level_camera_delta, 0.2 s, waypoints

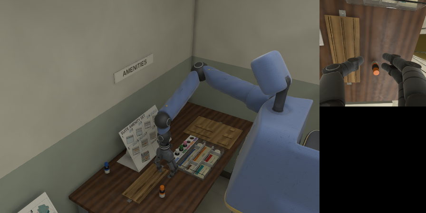R 37 1243 1307, 5 100 -5, 83 -6 -55, 50, tips 0 -37 177, 15 36 178, -15 36 178. Base. Camera 1365, 0 52 86, 100 0 0

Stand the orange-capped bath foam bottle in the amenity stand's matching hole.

R480500460500501504499t500501499i500500500m500501499
